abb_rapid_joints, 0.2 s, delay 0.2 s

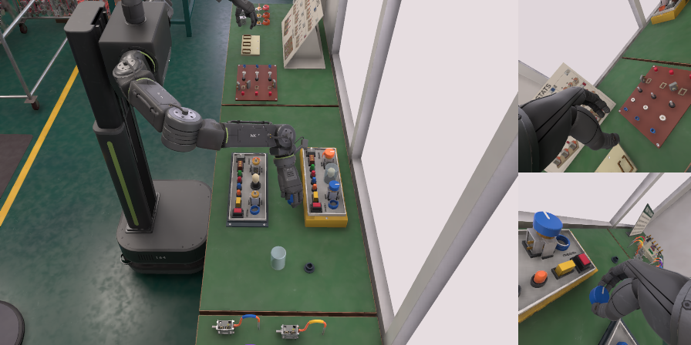R joints 102 59 -122 87 60 -77 108, 554 -461 69, 0 0 -100, 32 -95 0, 25, tips 13 20 104, 20 58 105, 5 58 105, -8 35 47, -18 35 43. L joints 127 103 -113 132 83 -69 16, 394 359 190, 0 0 -100, -97 26 0, 36, tips 13 -15 105, 20 -64 106, 6 -64 105, -9 -34 55, -18 -33 50. Torso joints 724. Base. Camera 448 -1297 1090, 0 68 -74, 100 0 1
T_ROB_R: MoveAbsJ [102.2,59.2,-121.9,87.0,59.7,-76.8,107.5], vmax, fine, tool0;
T_ROB_R: g_MoveTo 25.0;
T_ROB_R: Set_thumb [12.5,20.2,104.3];
T_ROB_R: Set_index [20.1,57.7,105.3];
T_ROB_R: Set_middle [4.9,57.9,105.1];
T_ROB_R: Set_ring [-8.0,34.9,47.4];
T_ROB_R: Set_little [-18.3,34.9,43.0];
T_ROB_L: MoveAbsJ [127.4,102.6,-113.3,131.5,83.0,-69.4,16.5], vmax, fine, tool0;
T_ROB_L: g_MoveTo 36.4;
T_ROB_L: Set_thumb [12.9,-14.8,104.6];
T_ROB_L: Set_index [19.7,-63.9,105.7];
T_ROB_L: Set_middle [5.7,-63.7,104.9];
T_ROB_L: Set_ring [-8.6,-34.0,55.2];
T_ROB_L: Set_little [-18.0,-33.0,50.0];
Set_torso [724.3];
Set_base [0.0,0.0,0.0];

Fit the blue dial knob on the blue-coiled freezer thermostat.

T_ROB_R: MoveAbsJ [112.1,82.2,-120.7,111.8,53.3,-67.6,75.1], vmax, fine, tool0;
T_ROB_R: g_MoveTo 10.0;
T_ROB_R: Set_thumb [13.5,39.2,99.3];
T_ROB_R: Set_index [18.9,47.7,103.2];
T_ROB_R: Set_middle [4.9,49.2,102.3];
T_ROB_R: Set_ring [-9.0,35.8,46.5];
T_ROB_R: Set_little [-17.9,34.4,42.8];
T_ROB_L: MoveAbsJ [127.4,102.5,-113.3,131.4,83.0,-69.4,16.5], vmax, fine, tool0;
T_ROB_L: g_MoveTo 36.6;
T_ROB_L: Set_thumb [12.2,-14.2,104.6];
T_ROB_L: Set_ring [-8.6,-34.3,55.2];
T_ROB_L: Set_little [-17.8,-33.1,50.1];
Set_base [0.0,-0.2,0.0];
